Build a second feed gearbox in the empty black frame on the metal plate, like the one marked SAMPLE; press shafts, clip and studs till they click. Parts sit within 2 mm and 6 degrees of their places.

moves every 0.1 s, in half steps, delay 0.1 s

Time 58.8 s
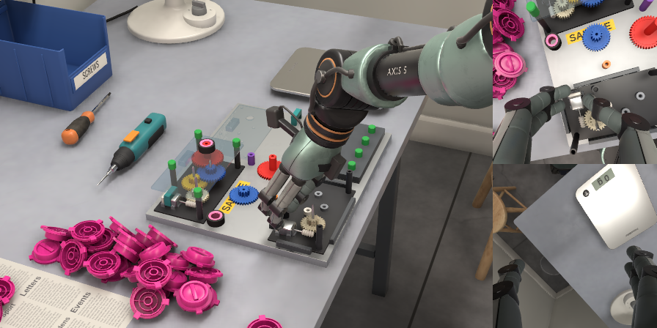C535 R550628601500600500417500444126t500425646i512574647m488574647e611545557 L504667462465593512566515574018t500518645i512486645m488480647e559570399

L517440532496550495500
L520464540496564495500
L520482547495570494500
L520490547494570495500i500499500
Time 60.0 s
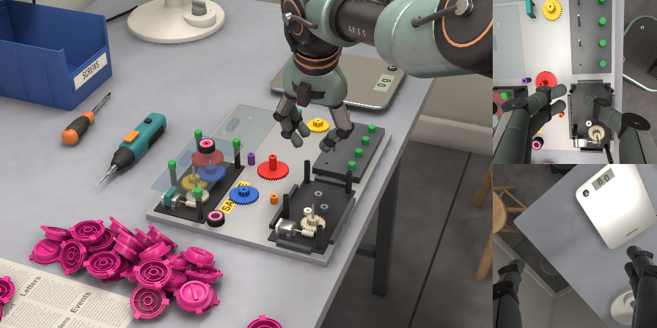C535 R550628601500600500417500444126t500425646i512574647m488574647e612545557 L516657488501598522584511447021t500519645i512481646m488481647e552575408

L523500548492570503500
L523502548492572506500
L521506549493572508500
L522510546495568506500
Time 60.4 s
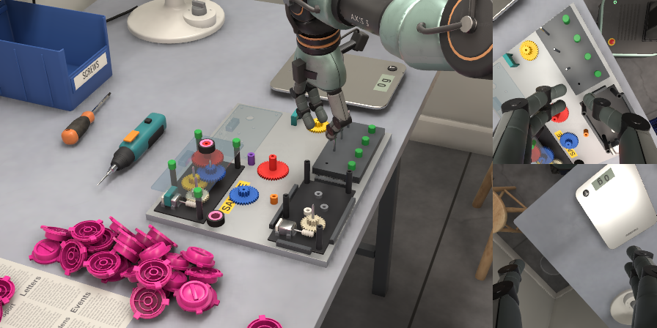C535 R550628601500600500417500444126t500425646i512574647m488574647e612545557 L520658498507599514547509412021t500519645i512481646m488481647e557583422

L519516536496556505500
L515520526498540504500
L510516513497522502500
L504504505498508501500
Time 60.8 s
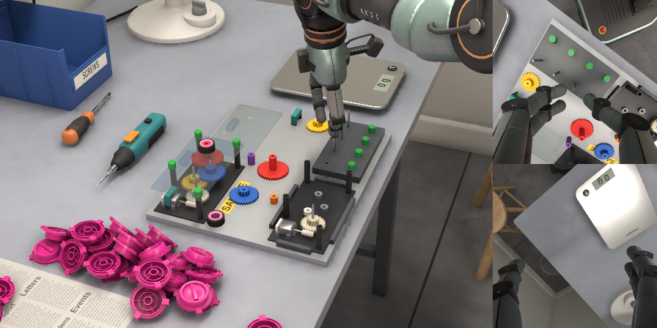C535 R550628601500600500417500444126t500425646i512574647m488574647e611545557 L523662505508599509513507401021t500519645i512481646m488481647e562588434

hold
hold
L502514499t500496500i500504500m500505500
L499528498t500497499i500502499m500502499
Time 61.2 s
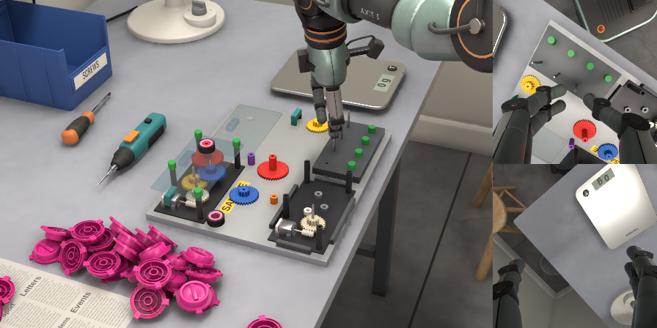C535 R550628601500600500417500444126t500425646i512574647m488574647e611545557 L523662505508599508512507401021t500519645i512481646m488481647e562588436

L500530500t500494498i500504499m500505499
L500522500t500499500i500501500m500501500
L504512499t500497500i500502500m500503500
L503504498t500500501i500501501m500501501
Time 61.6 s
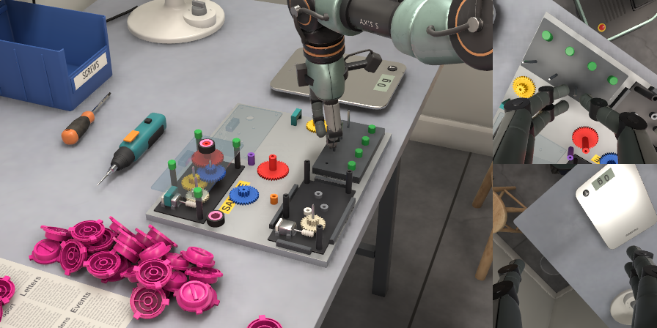C535 R549628601500600500417500444126t500425646i512574647m488574647e611545557 L523668505509599508512507401013t500515645i512485646m488485646e562589438

Lt500499500i500501500m500502500
Lt500501500m500500501
Lt500497500i500504500m500504500
Lt500496501m500505500
Li500504501m500506500
Lt500496500i500505500m500506499
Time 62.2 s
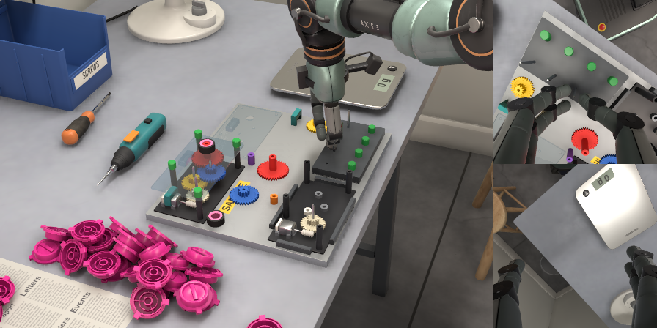C535 R550628601500600500417500444126t500425646i512574647m488574647e611545557 L523668505508599508512507401007t500512645i512488646m488489647e563589438

Lt500495500i500505500m500506500
Lt500495500i500506500m500504500
Lt500497499i500502499m500502499
Lt500498498i500503498
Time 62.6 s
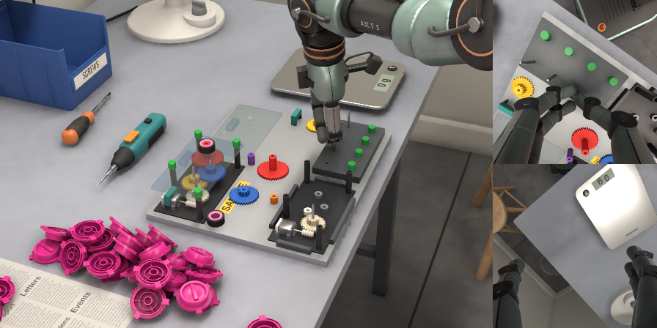C535 R550628601500600500417500444126t500425646i512574647m488574647e611545557 L523668505508599508512507401000t500507646i512492647m488495647e563589438

L503494500t500496498i500505498m500503499
L503474500i500504499
L500454493501504502500
L490450463501522502500
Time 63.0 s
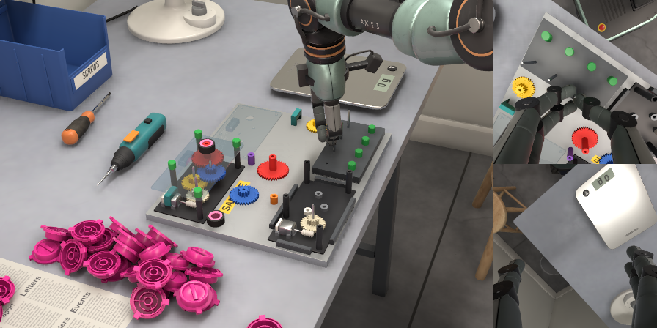C535 R550628601500600500417500444126t500425646i512574647m488574647e611545557 L523667505508599508512507401000t500507645i512493647m488496646e563589437

L479460431500544500500
L471482407499558498500
L465500396500564500500
L467512395500564500500
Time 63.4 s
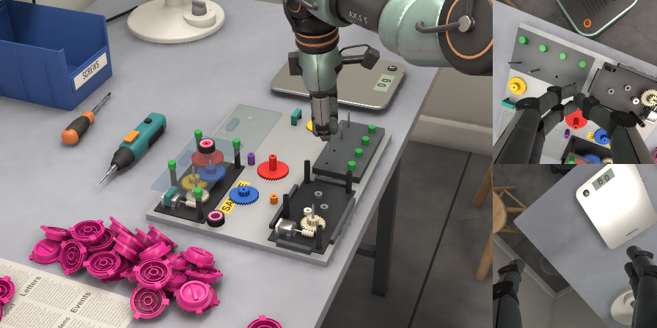C535 R550628601500600500417500444126t500425646i512574647m488574647e611545557 L519659494510599506486507401000t500507645i512493647m488497646e556584425

L469514401500562500500
L475510419500552500500
L482508439498538501500
L492504466498520501500
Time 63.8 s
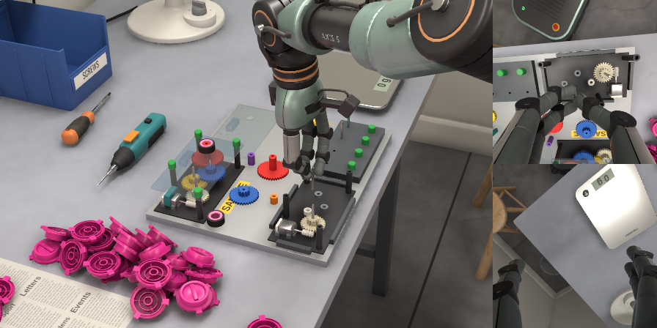C535 R549628601500600500417500444126t500425646i512574647m488574647e612545557 L512662474511599501446507416000t500507645i512493647m488497646e547575411

L498500487500508500500
hold
L503498500
hold
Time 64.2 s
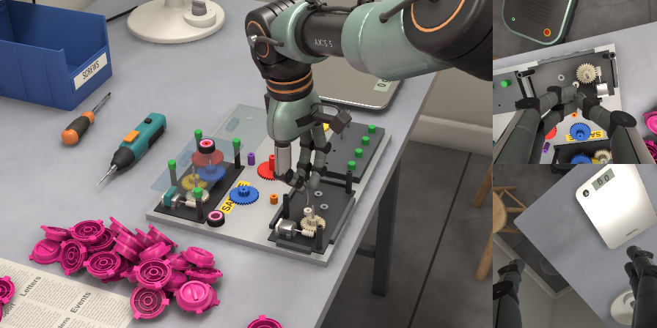C535 R550628601500600500417500444126t500425646i512574647m488574647e612545557 L511663469511599500438507422000t500507645i512493647m488497646e545573409

hold
L504500502497500502500
L505502504494500502500
L504504502
L503506500
